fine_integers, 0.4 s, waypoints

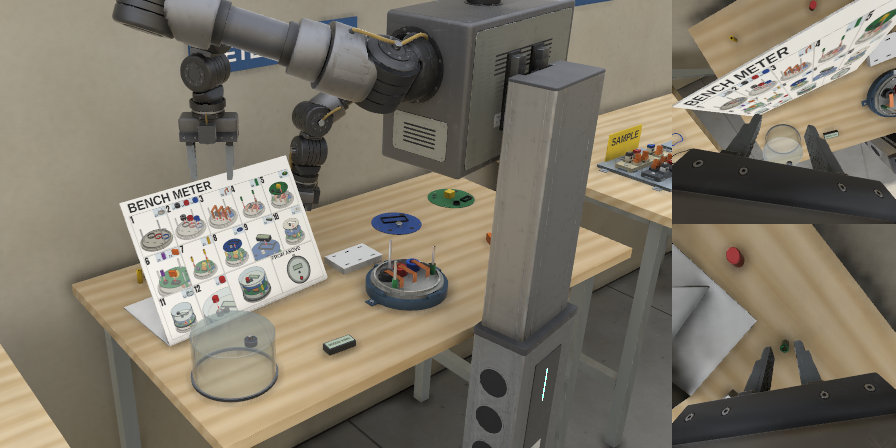R 536 9 44, 11 13 -98, 77 -64 0, 30. L 431 340 317, 0 0 -100, -71 -71 0, 60. Base. Camera -711 1223 893, 61 -67 -43, -74 -68 1
53608,901,4406,-27690,-13058,-2439,2951,43118,34030,31710,-29002,12004,-15,6000,0,0,0

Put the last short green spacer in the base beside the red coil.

53640,947,2584,-27629,-13164,-2438,2951,43085,34035,31725,-29002,12006,-16,6000,14,0,-1
